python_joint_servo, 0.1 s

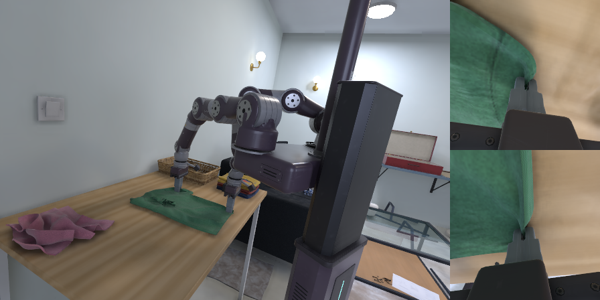R joints -44 67 14 104 0 -6 11, 289 35 14, 1 1 -100, 55 -83 0, 3. L joints -3 93 -11 63 0 35 37, 564 162 15, 0 0 -100, 56 -83 0, 4. Torso joints 817. Base. Camera -388 650 463, 77 -61 -19, -59 -79 14
right.servo_j([-0.775, 1.172, 0.252, 1.816, 0.002, -0.109, 0.185])
right.gripper.move(0.003)
left.servo_j([-0.054, 1.616, -0.189, 1.103, 0.001, 0.611, 0.643])
left.gripper.move(0.004)
torso.move(0.817)
base.move(0.000, 0.000, 0.000)

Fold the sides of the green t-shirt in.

right.servo_j([-0.775, 1.181, 0.253, 1.809, 0.023, -0.112, 0.165])
right.gripper.move(0.004)
left.servo_j([-0.052, 1.614, -0.187, 1.108, 0.009, 0.601, 0.635])
